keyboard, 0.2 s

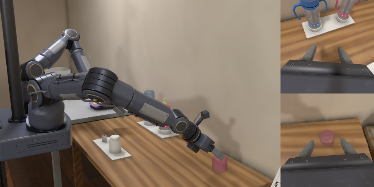R 266 515 1178, 65 68 34, 46 0 -89, 80. L -102 504 1680, 71 71 0, 0 0 -100, 66. Base. Camera 595, 0 23 97, 100 2 0

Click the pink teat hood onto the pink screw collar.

R> d8 f17 w4
